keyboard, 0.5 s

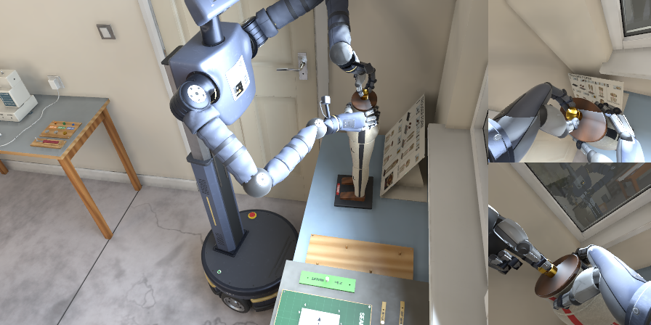R 293 996 1302, 48 20 86, 87 0 -49, 85, tips 15 -5 125, 21 94 126, 4 95 126, -13 99 122, -28 105 101. L 299 937 1322, 0 100 0, -79 0 -61, 21, tips 17 -29 124, 24 -65 125, 6 -65 125, -10 -41 57, -21 -40 52. Base. Camera 1477, -10 68 73, 99 15 0

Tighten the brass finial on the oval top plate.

R> x15 L> w1 i1 e58 j1 x15
